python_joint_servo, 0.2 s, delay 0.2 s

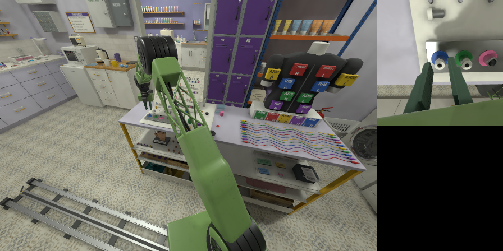R joints -16 46 79 0 55 33, 960 249 928, 1 0 -100, -30 -95 0, 26. Torso joints 564. Base. Head -16 40. Camera 22 172 1495, 74 -21 -64, -27 -96 0
arm.servo_j([-0.271, 0.798, 1.376, -0.005, 0.958, 0.582])
arm.gripper.move(0.026)
torso.move(0.564)
base.move(0.000, 0.000, 0.000)
head.move(-0.273, 0.697)

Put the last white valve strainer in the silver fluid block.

arm.servo_j([-0.244, 0.824, 1.325, 0.004, 0.966, -0.048])
head.move(-0.274, 0.697)
